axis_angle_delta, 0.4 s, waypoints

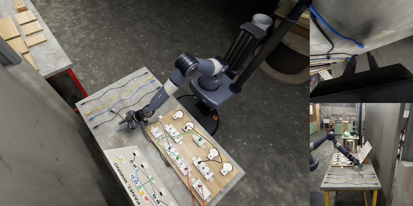R 767 -90 49, 77 -30 -57, 37 93 0, 35. Base. Camera 841 326 1008, -32 -39 -87, -80 60 3

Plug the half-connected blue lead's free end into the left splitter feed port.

position: 0.4 -0.1 -0.7; rotation: 0.32 -0.82 -0.47 0.2
base: 0.0 0.0 0.0
